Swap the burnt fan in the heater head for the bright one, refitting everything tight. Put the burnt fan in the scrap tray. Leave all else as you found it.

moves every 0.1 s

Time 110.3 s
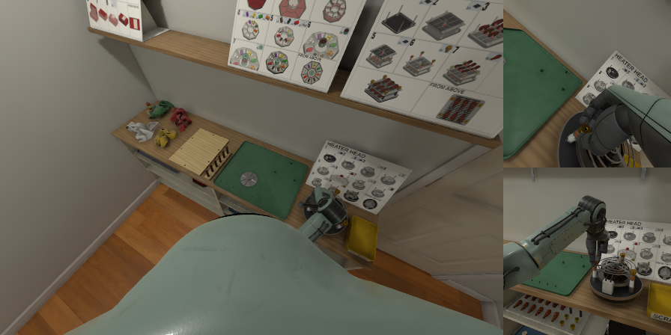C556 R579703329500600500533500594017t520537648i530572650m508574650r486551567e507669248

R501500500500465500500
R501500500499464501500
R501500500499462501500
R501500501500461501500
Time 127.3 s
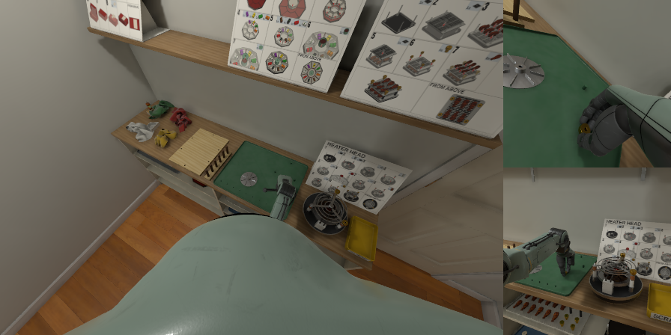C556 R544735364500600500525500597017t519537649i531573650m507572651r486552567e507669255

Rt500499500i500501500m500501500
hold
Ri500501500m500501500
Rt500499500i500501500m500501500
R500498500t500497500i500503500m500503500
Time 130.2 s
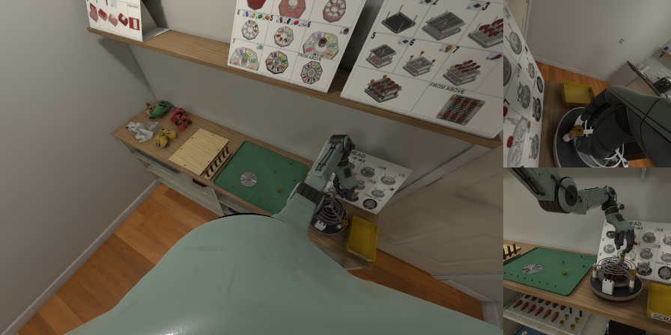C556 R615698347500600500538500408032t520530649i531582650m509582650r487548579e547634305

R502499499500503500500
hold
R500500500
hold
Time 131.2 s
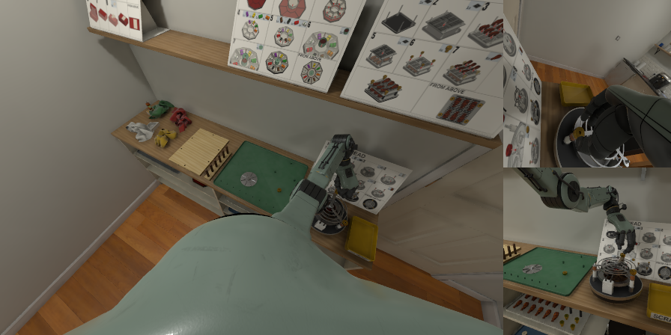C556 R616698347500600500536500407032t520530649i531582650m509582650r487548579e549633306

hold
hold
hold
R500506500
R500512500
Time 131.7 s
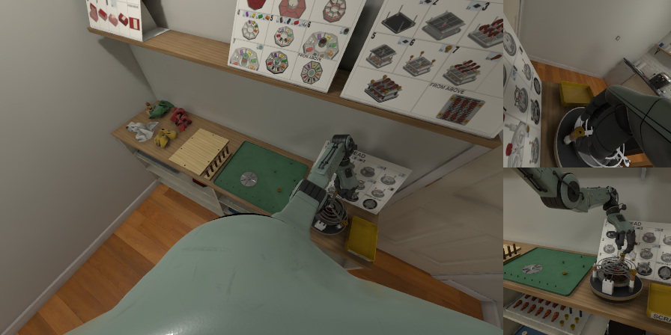C556 R615699347500600500536500407032t520530649i531582650m509582650r487548579e549633306

R500514500
R500512500
R499507500
hold
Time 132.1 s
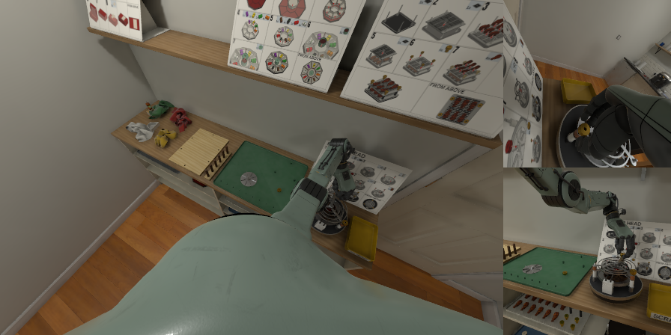C556 R615704347500600500536500407032t520530649i531582650m509582650r487548579e549632306

hold
hold
Rt500502500i500498500m500498500
R501500500500499500500t500505500i500494500m500495500
hold
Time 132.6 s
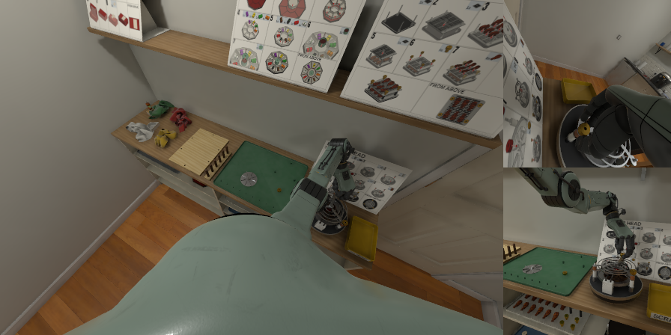C556 R615704347500600500536500407028t520532649i531579650m508580650r487548579e549632306

Rt500505500i500494500m500495500
Rt500504500i500494500m500495500
Rt500504500i500494500m500495500
R499500500500499500500t500499500i499499500m500495500
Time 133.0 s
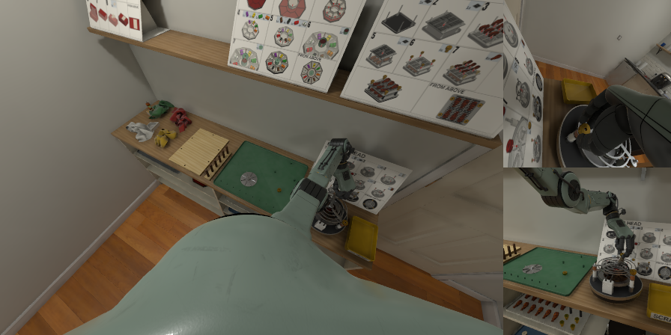C556 R616704347500600500537500407019t520536649i532574651m509574650r487548579e549632306

R499500500500497500500t500504499i499497499m500499499
R499500500500490500500t501510497i499494498m499497498r500501498
R499500500500481500500t501515496i499491497m499495497r500500496
R499500500500473500500t501514496m499494497
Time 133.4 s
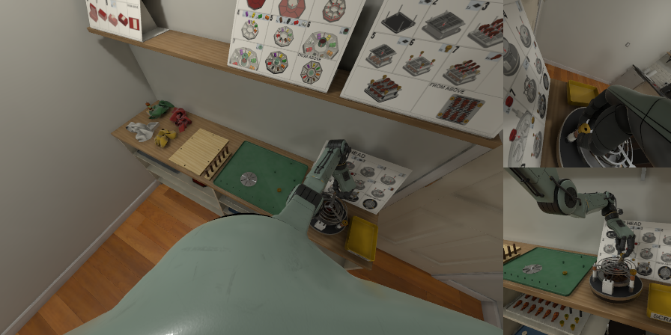C556 R615704347500600500551500414016t521538648i531573650m508573649r487549577e545638302

R500500500500469499500i498492497r500500497
R500499500500466499500m500494498r500500497
R500499500501463500500t499513496r500500497
R500500500501462500500r500501497
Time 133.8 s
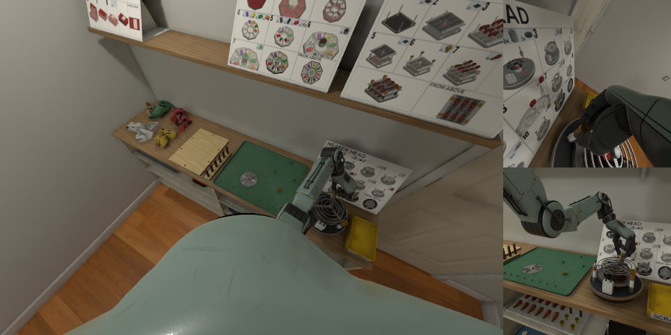C556 R615704347499600500587500450015t521538648i531572650m507573649r487548573e536652290

R500499500501462499500r500501497
R500499500500463499500
R500500500500464499500r500501497
R500500500501466500500
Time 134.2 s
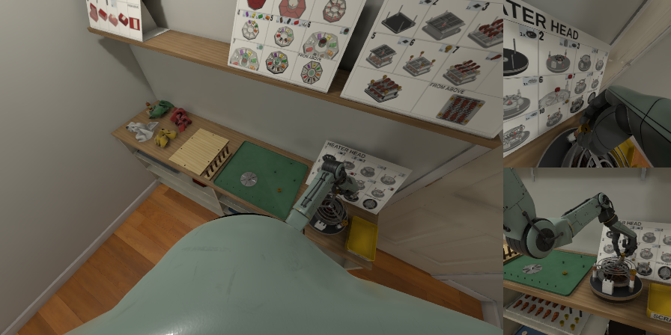C556 R615704347500600499600500504015t520538648i531572650m507573649r487550570e530660277

R500499500501467500500
R500500500501468500500t499513497r500501498
R500500500501469500500
R500499500500470500500
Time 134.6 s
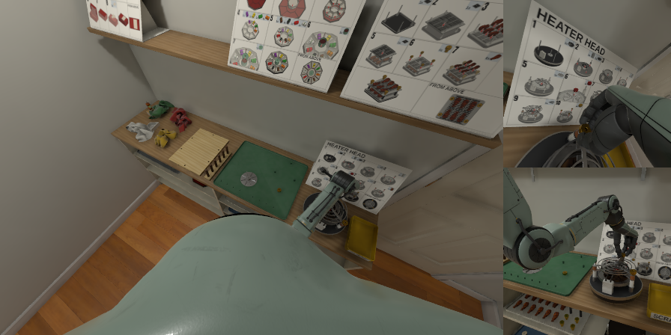C556 R615704347500600500586500551015t520538649i531572650m507573649r486551567e530662270

R500500500500470500500
R501500500501470500500
R500500500501469501500
R500500500500468501500
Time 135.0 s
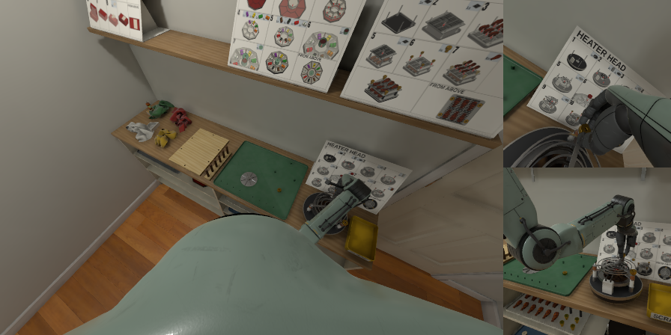C556 R615703347500600500554500584015t519538649i531571650m507573650r486551567e535661268

R501500500500467500500
R500500500500466500500
R500500501500465501500
R500500501500464501500
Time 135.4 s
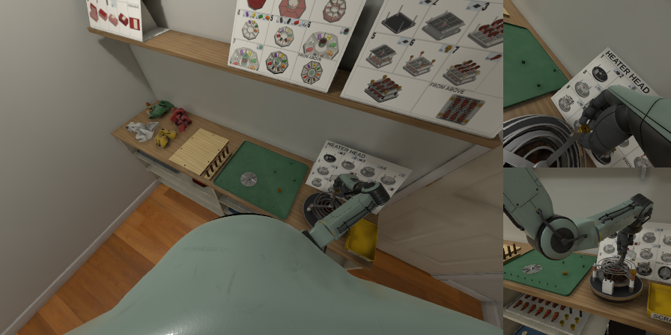C556 R615703347500600500505500600015t519537649i531571650m507572649r486551567e546655271

R500500500500462501500
R500500501500463501500
R500500501499466500500
R500500501499469500500
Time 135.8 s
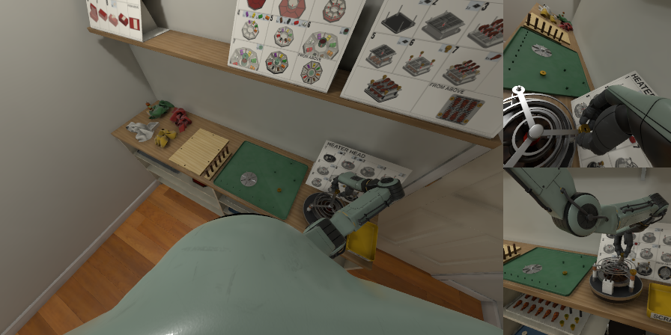C556 R615703347501600501453500588015t520537649i531571650m508572649r486551567e560643278

R500500501499473501500t498514495i499494498r500501500
R499500501499480501500
R499500501499489500500
hold
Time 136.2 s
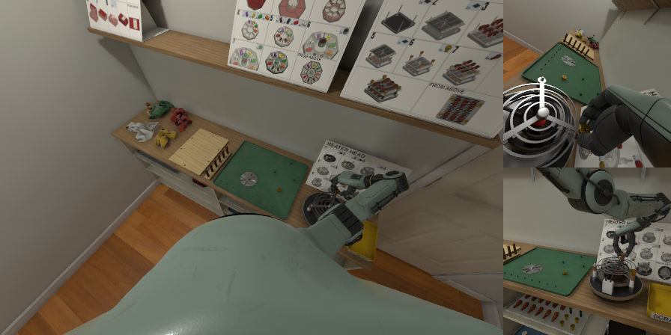C556 R615703347500600501429500570015t520537648i531571650m508572649r486552567e568632284

hold
Rt499512497i499495499m500496499
R500500501499502500500t500505499i500498500m500498500
R500500501500511500500t501500500i500501500m500500499
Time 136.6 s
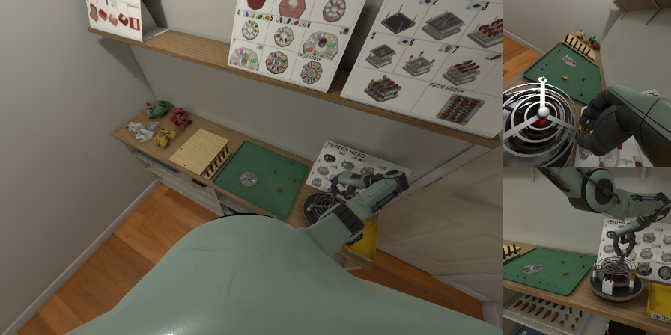C556 R615703347500600500429500570016t520537649i531571650m508572650r486552567e569632284

R499500501500520500500t500499500m500501500
R499501500499526500500
R499501500499530500500t500500499i500500499m500502500
R499501499500534500500t501499500i500502500m500503500
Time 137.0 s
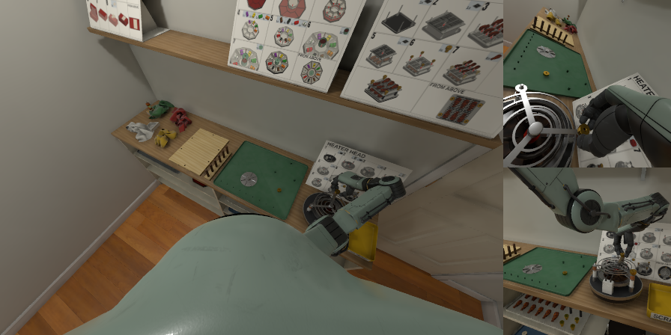C556 R616703347500600500459500591020t519534649i532573650m508573650r486552567e559644277

R499501499500537500500t501496500i500508500m500507500r500499502
R498501500500538500500t501495500i499508500r500497507
R498501500500537500500t500497500i499505500r500497508
R499501500500536500500t499500500r500498508
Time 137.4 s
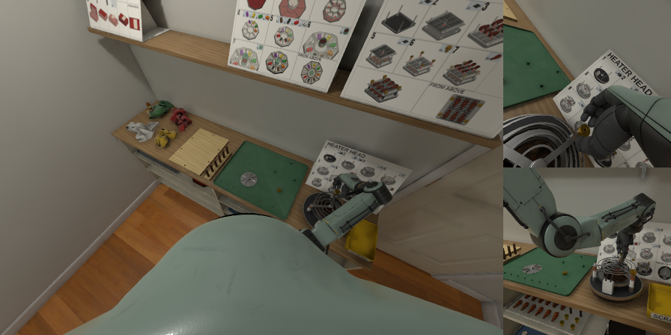C556 R615703347499600500514500599032t520530649i531581650m508580650r487549573e545656270

R500501500500534499500m501501500r500499506
R500501500500533499500t500501500
R499501500499532499500r500500502
R499501499499531500500
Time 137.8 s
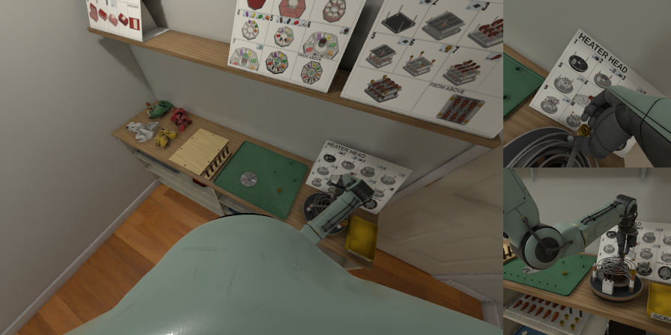C556 R615703347500600500560500580031t519531649i531581650m509581650r487548579e534661268

R500501500500531500500
R500501500499531499500
R499501500499531499500
R500500500499532499500
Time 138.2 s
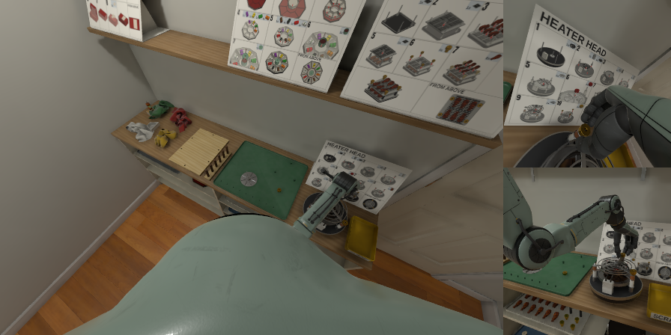C556 R615703347500600501590500544031t519531649i531581650m509581650r487548579e529662270

R500500500499532500500
R500500501499533500500
R500501500499534500500
R500500500498536500500
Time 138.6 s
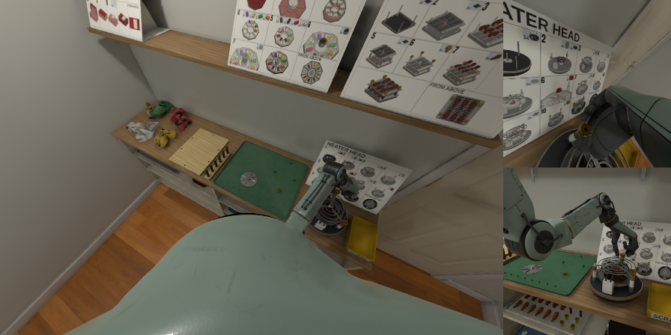C556 R615703347500600502600500495031t519531649i531581650m509581650r487548579e530659278

R500500500498538500500
R500500500499538500500
R499500500499538500500
R499499500498537500500
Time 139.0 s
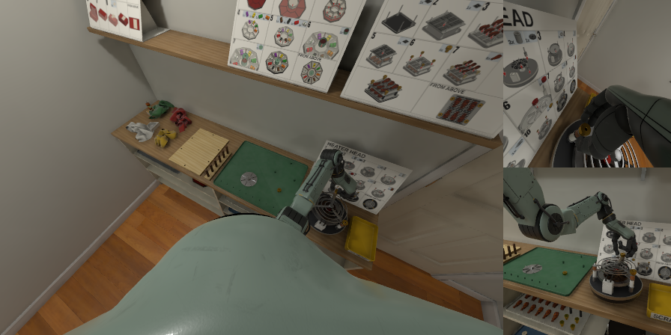C556 R615704347500600502582501442031t520531649i531581650m509581650r487548579e537650291

R500499500498535500500
R500499500499532501500
R500499499499527501500
R500499499499521501500
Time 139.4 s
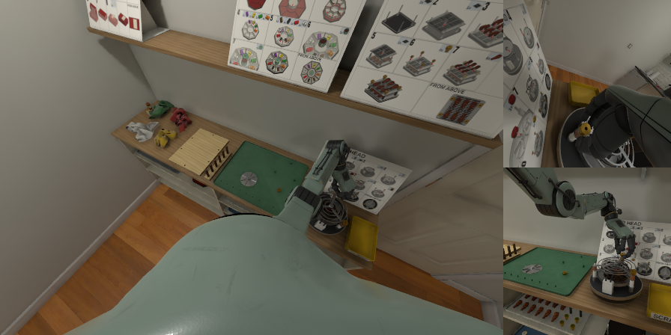C556 R615704347501600500545500411031t520531649i531581650m509581650r487548579e546636303

R500499499500511501500
R500499499500503500500
hold
R499499500
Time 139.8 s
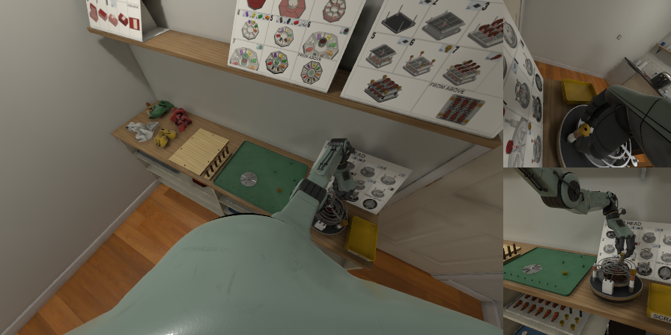C556 R615704347501600500536500407031t520531649i531581650m509581650r487548579e549632306

hold
Rt500502500i500498500m500498500
Rt500505500i500496500m500495500
Ri500496500
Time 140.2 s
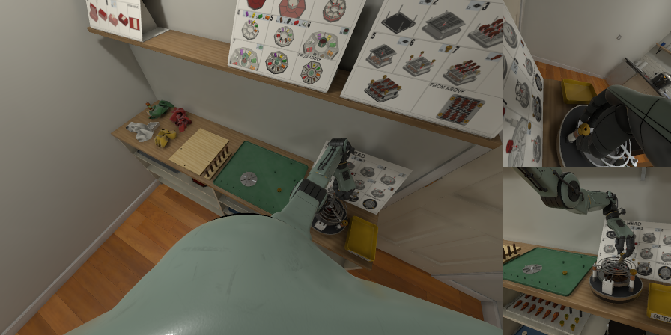C556 R615703347500600500536500407025t520534649i531578650m509578650r487548579e549633306

Rt500505500i500496500m500495500
Rt500504500i500496500m500495500
Rt500499500i500496500m500495500
R500500500500499500500i500495500m499500500
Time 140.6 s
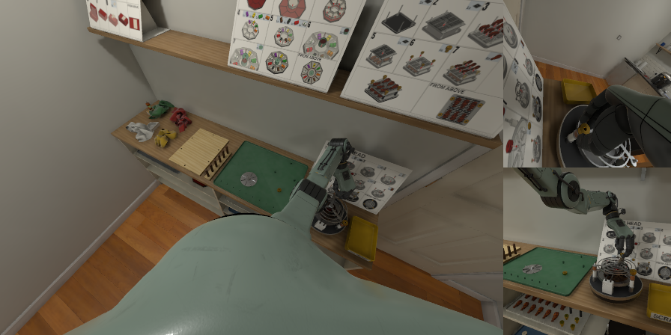C556 R615703347500600500537500407020t520535649i531574650m509574650r487548579e549633306

Rt500505499i500499500m499498499
R500501501500496500500t501512497i499498499m499496498r500500497
R500500501500488500500t501514497i499497499m500495498r500500496
R500500500500479500500t501511497i499496498
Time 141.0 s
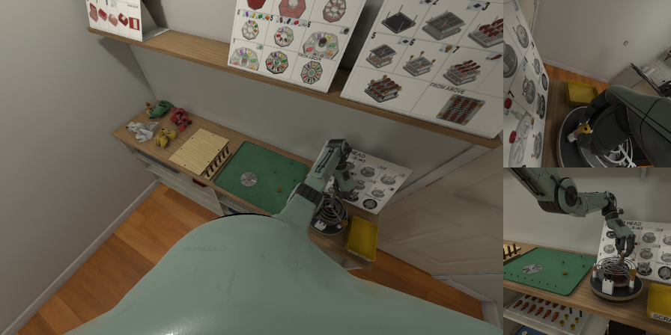C556 R615703347500600500548500413018t520538648i530575650m508574650r487548576e547636304

R500500499500472500500t501511497i499495498m500494498r500500497
R500500499500468500500t500512497i499493498r500500497
R500500500500465499500t500513496r500500497
R500500500500463499500r500501497
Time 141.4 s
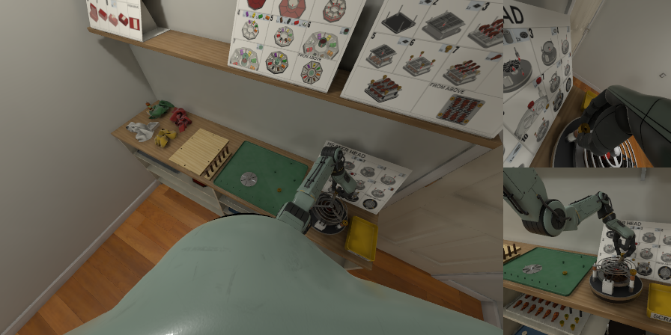C556 R615703347500600499585500447017t520538648i530574650m508573650r487548573e537649292

R500500500501462500500r500501497
R500500500501463500500
R500500500501464499500r500501497
R500500500501464499500
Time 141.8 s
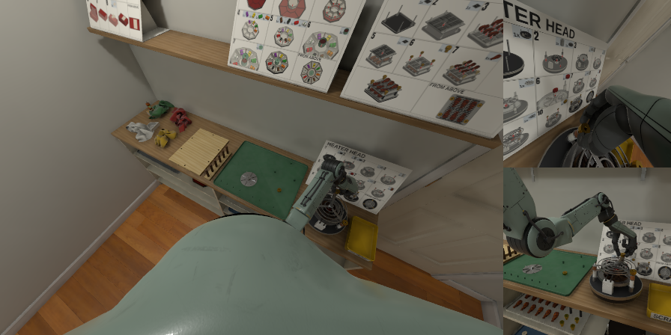C556 R615703347500600500600500500017t520538648i530574650m508573650r487550569e531659279

R500500500500466500500
R500500500500468500500r500502499
R500500501501469500500
R500500501501469500500
